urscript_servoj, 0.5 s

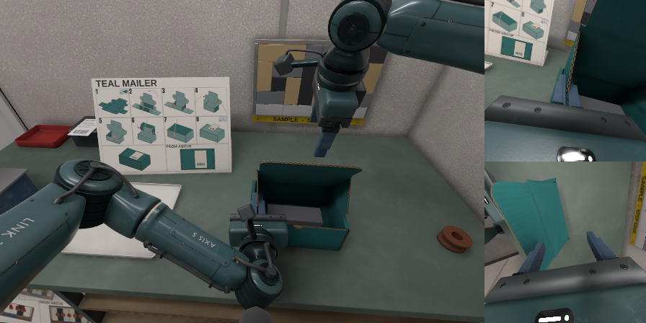R joints 108 33 -92 97 92 -90 -24, 509 -123 1140, 26 -1 -96, 96 -4 26, 80. L joints 74 8 -117 107 -11 -104 117, 481 -12 974, 99 0 -15, 1 -100 4, 2. Torso joints 445. Base. Camera 114 5 1384, 77 4 -63, 5 -100 0
servoj([1.8830, 0.5773, -1.6002, 1.6881, 1.6051, -1.5683, -0.4209]) # right
rq_move(70) # right
servoj([1.2865, 0.1380, -2.0505, 1.8696, -0.1896, -1.8109, 2.0502]) # left
rq_move(250) # left
set_torso([0.445])
set_base([0.000, 0.000, 0.0000])

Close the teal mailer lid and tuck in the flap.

servoj([1.8588, 0.5836, -1.6346, 1.8233, 1.5772, -1.5211, -0.2982]) # right
servoj([1.2860, 0.1360, -2.0491, 1.8666, -0.1834, -1.8111, 2.0454]) # left
rq_move(254) # left
